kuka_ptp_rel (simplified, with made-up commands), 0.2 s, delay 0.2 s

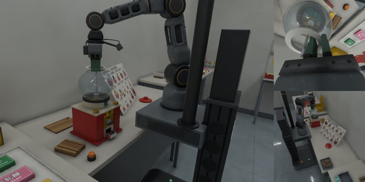R joints -48 7 104 0 69 5, 327 300 330, 0 -1 -100, -68 73 0, 15. Torso joints 475. Base. Camera -221 855 464, 50 -82 -29, -85 -53 5

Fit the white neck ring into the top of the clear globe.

PTP_REL {A1 -0.06, A2 0.02, A3 -0.01, A4 0.00, A5 -0.01, A6 0.06}
GRIP(0.0)
